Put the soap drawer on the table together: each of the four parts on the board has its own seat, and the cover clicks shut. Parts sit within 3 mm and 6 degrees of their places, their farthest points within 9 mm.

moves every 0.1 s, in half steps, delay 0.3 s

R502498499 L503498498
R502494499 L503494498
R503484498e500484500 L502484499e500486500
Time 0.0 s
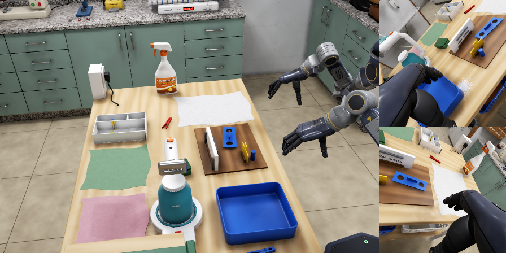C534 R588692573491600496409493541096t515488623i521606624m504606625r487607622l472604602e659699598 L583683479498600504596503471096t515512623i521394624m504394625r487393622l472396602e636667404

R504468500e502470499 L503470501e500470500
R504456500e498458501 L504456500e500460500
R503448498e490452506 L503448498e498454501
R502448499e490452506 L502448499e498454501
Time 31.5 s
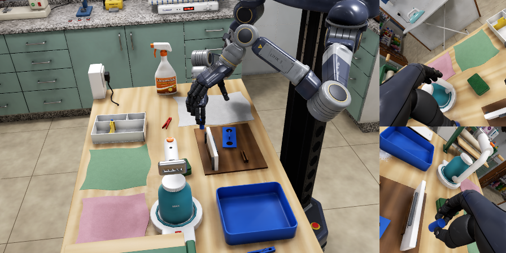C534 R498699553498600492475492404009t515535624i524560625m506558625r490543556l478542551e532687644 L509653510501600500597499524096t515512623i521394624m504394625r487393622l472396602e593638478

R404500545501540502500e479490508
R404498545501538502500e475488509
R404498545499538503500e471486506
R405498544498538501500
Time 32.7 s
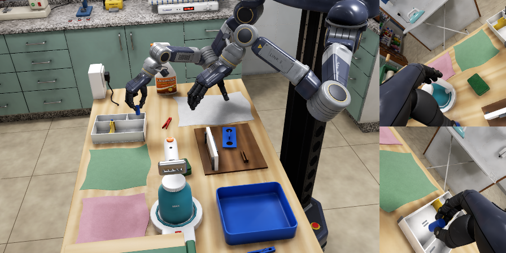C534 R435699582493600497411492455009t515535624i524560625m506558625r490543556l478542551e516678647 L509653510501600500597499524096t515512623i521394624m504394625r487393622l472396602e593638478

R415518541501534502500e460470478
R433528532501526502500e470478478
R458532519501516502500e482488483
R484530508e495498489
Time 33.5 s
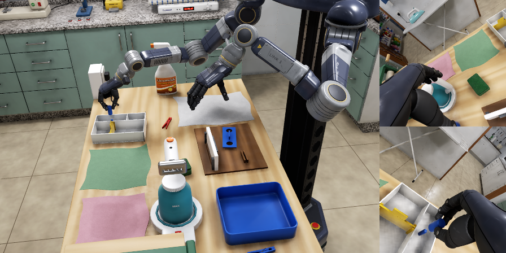C534 R405707595492600499401492492009t515535624i524560625m506558625r490543556l478542551e501668641 L509653510501600500597499524096t515512623i521394624m504394625r487393622l472396602e593638478

hold
hold
Rt502517494
R504496500
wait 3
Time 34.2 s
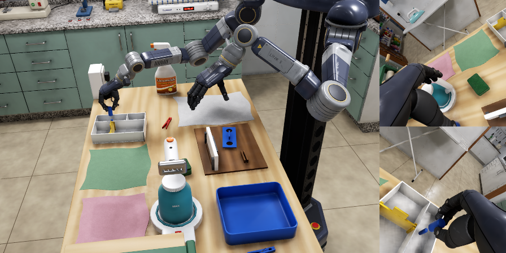C534 R405708595492600500401492492009t515535624i524560625m506558625r490543556l478542551e502669641 L509653510501600500597499524096t515512623i521394624m504394625r487393622l472396602e593638478

R502504499499502498500
R502510499498504497500
R502514499500504496500
R502514499501504497500
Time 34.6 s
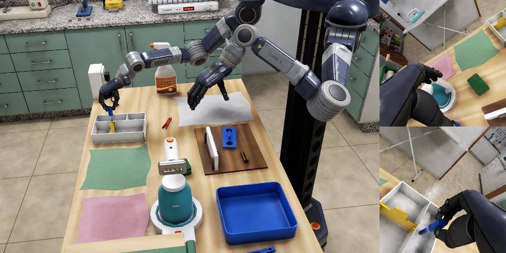C534 R406708595492600500401492493009t515535624i524560625m506558625r490543556l478542551e502669641 L509653511501600500597499524096t515512623i521394624m504394625r487393622l472396602e593638478

R502514499
R503514501500502500500
R504510500
R504508500
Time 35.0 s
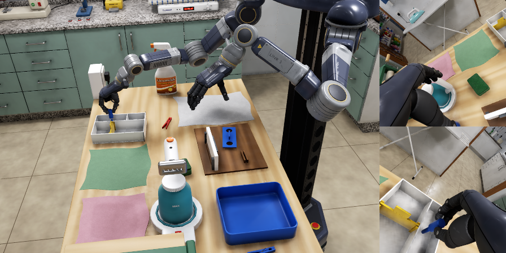C534 R405712595495600499400495496009t515535624i524560625m506558625r490543556l478542551e501668639 L509653510501600500597499524096t515512623i521394624m504394625r487393622l472396602e593638478

R503508501
R503508501
hold
hold
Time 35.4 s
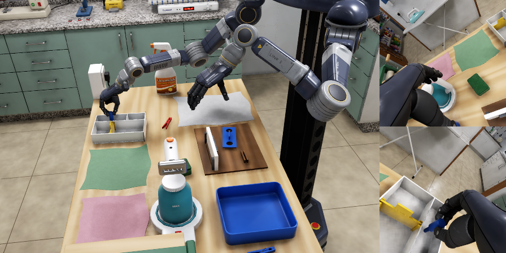C534 R405715595495600499400495496009t515535624i524560625m506557625r490543556l478542551e502669638 L509653511501600500597499524096t515512623i521394624m504394625r487393622l472396602e593638478

hold
R503508501
R503516501
R503520501
R504522500
